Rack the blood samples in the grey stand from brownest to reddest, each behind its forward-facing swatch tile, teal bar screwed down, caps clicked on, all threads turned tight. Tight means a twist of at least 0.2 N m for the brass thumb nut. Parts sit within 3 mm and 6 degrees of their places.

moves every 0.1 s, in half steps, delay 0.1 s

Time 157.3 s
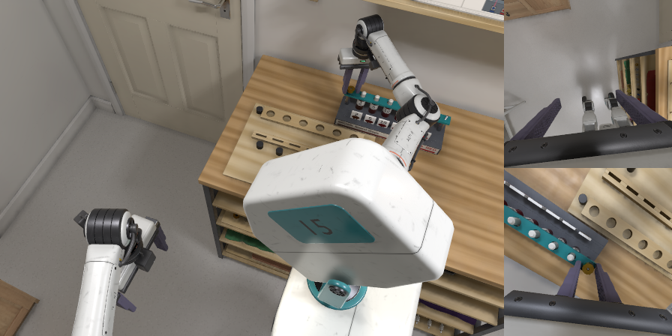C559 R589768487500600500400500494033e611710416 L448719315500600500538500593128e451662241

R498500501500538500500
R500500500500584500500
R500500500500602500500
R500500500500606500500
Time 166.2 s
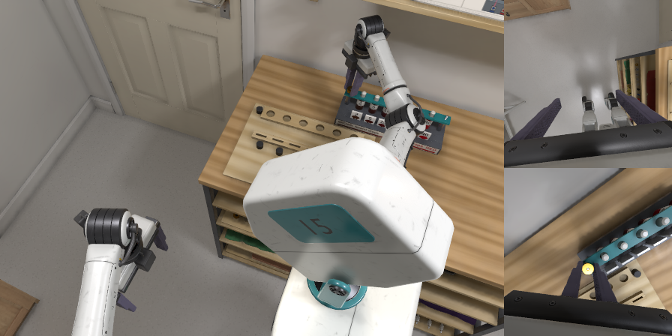C559 R589768487500600500526500403024e606719417 L448719315500600500538500593128e451662241

R500498500500608500500e498502501
R500498500500606500500e502498499
R500498500500606500500
R500498500500600500510
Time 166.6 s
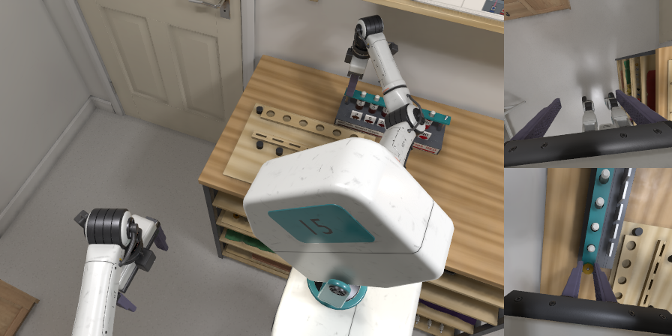C559 R589768487500600500456500410024e606720417 L448719315500600500538500593128e451662241

R500498500500556500509
R500498500500504500500
R500498500500452500500
R500500500500412500500
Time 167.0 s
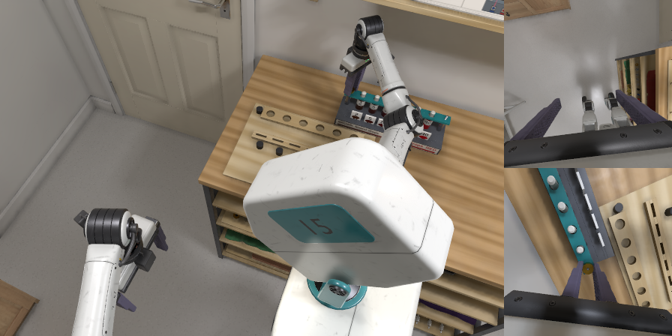C559 R589768487500600500423500436029e605721417 L448719315500600500538500593128e451662241

R500502500500396500500
R500500500500394500500
R500500500500394500500
R500500500500396500500
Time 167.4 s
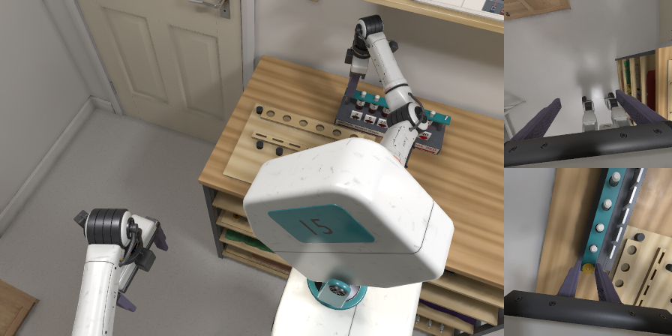C559 R588768487500600500496500400032e607717417 L448719315500600500538500593128e451662241

R500500500500396500500
R500500500500394500500
R500500500500394500500
R500500500500396500500
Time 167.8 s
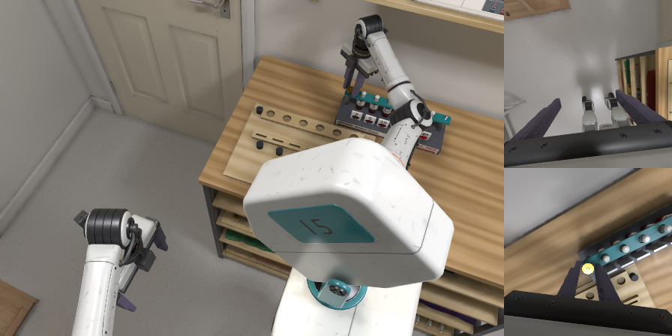C559 R589768487500600500569500428032e609715417 L448719315500600500538500593128e451662241

R500500500500396500500
R500500500501394502500
R500500500501394502500
R502500499500396500500
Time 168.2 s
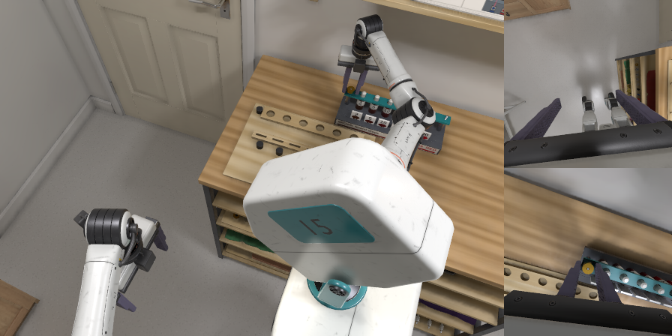C559 R588768487500600500600500500032e610713416 L448719315500600500538500593128e451662241

R500500500500396500500
R500500500500394500500
R500500500500394500500
R500500500500396500500
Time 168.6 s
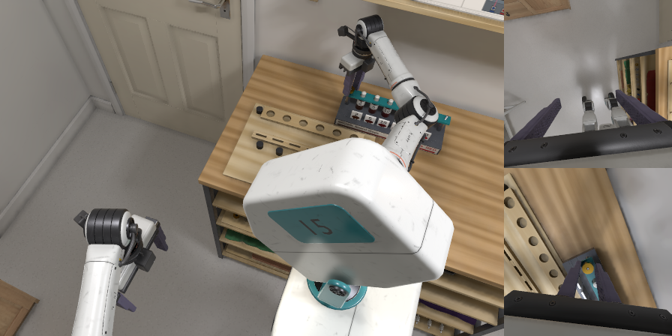C559 R589768487500600500576500565032e611712416 L448719315500600500538500593128e451662241

R500500500500396500500
R500500500500394500500
R500500500500394500500e497504503
R500500500500394500500
